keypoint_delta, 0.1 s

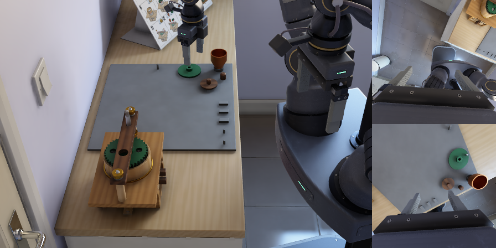R -9 903 1399, 0 100 0, 50 0 87, 72. L 211 577 721, 0 100 0, -25 0 97, 110. Base. Camera 1070, -2 65 76, 100 4 0

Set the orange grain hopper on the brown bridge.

R528516547514499493486499506 L500500500501500500501500500 B500500500
